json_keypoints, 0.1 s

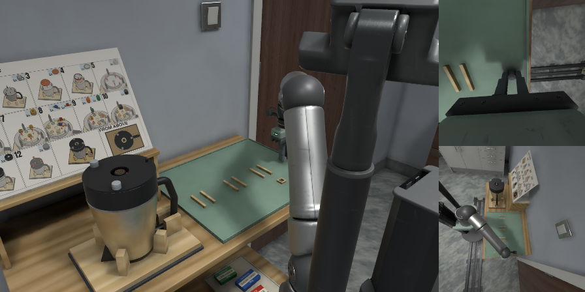R 460 -375 28, 0 0 -100, 2 -100 0, 17. Base. Camera -242 484 620, 70 -56 -45, -62 -78 0
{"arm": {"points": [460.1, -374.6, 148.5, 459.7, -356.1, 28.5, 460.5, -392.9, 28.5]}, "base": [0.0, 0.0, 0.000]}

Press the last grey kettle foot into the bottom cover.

{"arm": {"points": [459.6, -364.6, 176.5, 459.4, -354.5, 56.5, 459.9, -374.6, 56.5]}}
